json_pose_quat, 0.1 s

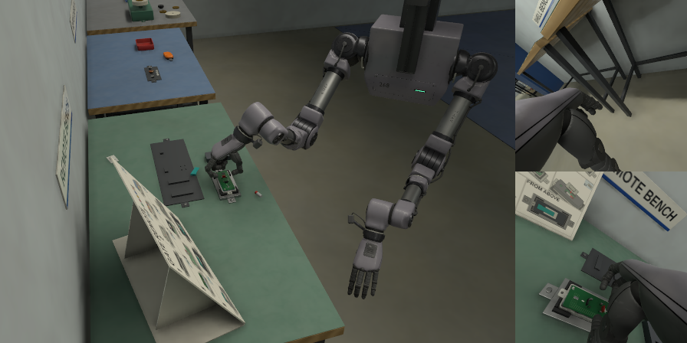R 601 -442 837, 4 0 -100, 54 -84 2, 26, tips 15 18 108, 23 74 109, 5 44 74, -11 40 66, -27 37 59. L 623 26 596, 0 0 -100, -100 -1 0, 96, tips 15 12 123, 26 -105 124, 5 -106 125, -16 -106 122, -40 -102 103. Base. Camera 1644 136 1673, -75 -33 -57, -41 91 0
{"right": {"position": [0.601, -0.442, 0.837], "rotation": [0.007, 0.959, 0.283, 0.017], "gripper": 0.026, "thumb": [0.015, 0.018, 0.108], "index": [0.023, 0.074, 0.109], "middle": [0.005, 0.044, 0.074], "ring": [-0.011, 0.040, 0.066], "little": [-0.027, 0.037, 0.059]}, "left": {"position": [0.623, 0.026, 0.596], "rotation": [0.000, -0.709, 0.705, 0.000], "gripper": 0.096, "thumb": [0.015, 0.012, 0.123], "index": [0.026, -0.105, 0.124], "middle": [0.005, -0.106, 0.125], "ring": [-0.016, -0.106, 0.122], "little": [-0.040, -0.102, 0.103]}, "base": [0.000, 0.000, 0.000]}

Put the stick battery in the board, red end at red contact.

{"right": {"position": [0.601, -0.424, 0.846], "rotation": [0.021, 0.950, 0.309, 0.039]}}
